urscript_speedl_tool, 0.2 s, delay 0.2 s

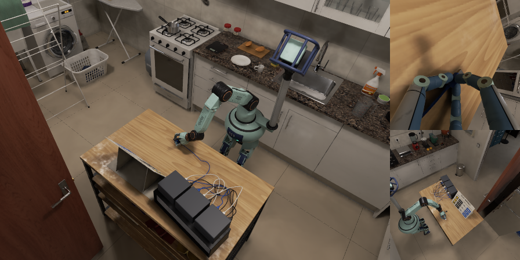R -42 1557 1377, -56 71 42, 24 -34 91, 9, tips 0 -13 144, 7 4 142, -12 10 145. Base. Camera 1574, 4 72 69, 100 -6 0

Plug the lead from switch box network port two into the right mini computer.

speedl(in_tool([0.041, 0.021, -0.049, 0.00, 0.00, 0.00]), a=5)
rq_move(255)
set_thumb([0.000, -0.005, 0.004])
set_index([0.022, 0.015, 0.013])
set_middle([-0.008, 0.003, 0.005])
set_base([0.000, 0.000, 0.00])
